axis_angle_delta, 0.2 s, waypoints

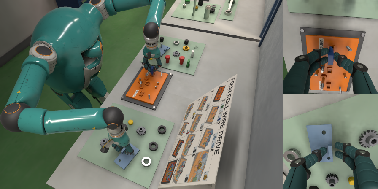R 511 -385 26, 1 1 -100, -97 23 -1, 17, tips 0 -18 145, 12 17 147, -12 17 147. L 454 79 60, 0 1 -100, 100 1 0, 7, tips 0 13 146, 12 -12 147, -12 -11 146. Base. Camera 768 -661 786, -31 57 -76, 91 41 -6

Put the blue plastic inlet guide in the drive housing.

right position: 0.0 0.1 0.0; rotation: 0.06 0.04 -1.00 0.5; gripper: 1.8; thumb: 0.0 0.0 0.0; index: 0.0 0.0 0.0; middle: 0.0 0.0 0.0
left position: 0.1 0.3 -0.2; rotation: -0.21 0.59 -0.78 2.5; gripper: 0.0; thumb: 0.0 -1.2 -0.5; index: 0.0 1.0 -0.4; middle: 0.0 0.8 -0.3
base: 0.0 -0.1 -0.1
